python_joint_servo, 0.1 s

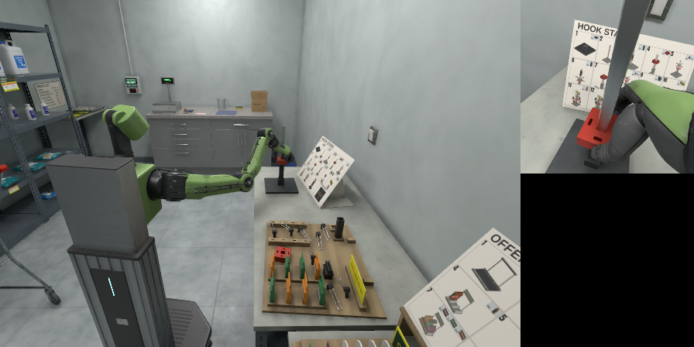R joints 64 40 68 -98 59, 622 -562 1028, 38 6 -92, 13 -99 -1, 52, tips 16 12 124, 24 80 126, 6 80 125, -10 43 56. Torso joints 567. Base. Camera -781 -613 1579, 90 12 -42, 13 -99 1
arm.servo_j([1.119, 0.691, 1.185, -1.712, 1.036])
arm.gripper.move(0.052)
arm.move_thumb(0.016, 0.012, 0.124)
arm.move_index(0.024, 0.080, 0.126)
arm.move_middle(0.006, 0.080, 0.125)
arm.move_ring(-0.010, 0.043, 0.056)
torso.move(0.567)
base.move(0.000, 0.000, 0.000)

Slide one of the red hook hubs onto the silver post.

arm.servo_j([1.118, 0.690, 1.186, -1.713, 1.037])
arm.gripper.move(0.053)
arm.move_thumb(0.016, 0.010, 0.124)
arm.move_index(0.023, 0.081, 0.125)
arm.move_middle(0.006, 0.081, 0.126)
